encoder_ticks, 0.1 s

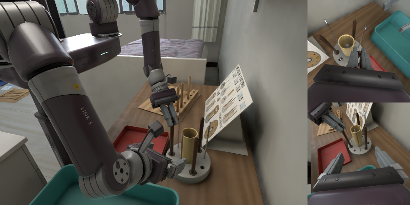R joints 13 57 57 31 -118 -67 -142, 508 -109 226, 5 82 -57, 100 -7 -1, 94. L joints -8 27 81 69 151 45 1, 450 60 204, 60 -42 -68, -58 -82 0, 12. Torso joints 905. Base. Camera 666 -402 598, -46 72 -52, 86 51 -4
2200,2699,2697,2404,703,1286,430,94,1960,2357,2974,2835,3770,2560,2063,12,905,0,0,2048

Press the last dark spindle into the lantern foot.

2200,2699,2697,2404,703,1286,430,94,1957,2379,2974,2817,3778,2561,2058,0,905,0,0,2048
